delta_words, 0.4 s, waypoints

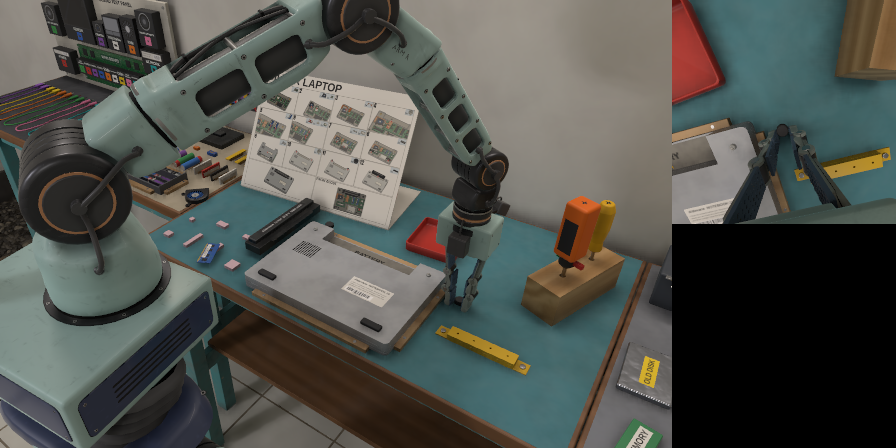R 219 688 761, 0 100 0, 81 1 -59, 21. Base. Camera 709, -1 56 83, 100 2 0

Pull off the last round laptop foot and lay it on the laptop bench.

R up 1 tipaway 1 open 13 B500500500
